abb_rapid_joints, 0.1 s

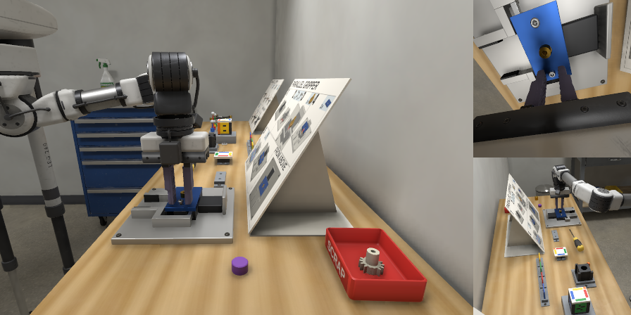R joints -31 99 85 96 80 93 -162, 746 -157 854, 1 -1 -100, 99 12 1, 20. Torso joints 505. Base. Camera 936 -595 1065, -18 94 -28, 98 18 -1
MoveAbsJ [-31.4,99.2,84.9,95.6,80.4,93.5,-162.0], vmax, fine, tool0;
g_MoveTo 20.3;
Set_torso [504.5];
Set_base [0.0,0.0,0.0];

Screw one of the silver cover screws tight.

MoveAbsJ [-31.3,99.2,85.0,95.7,80.5,93.4,-162.2], vmax, fine, tool0;
g_MoveTo 0.3;
Set_base [0.0,0.1,0.0];
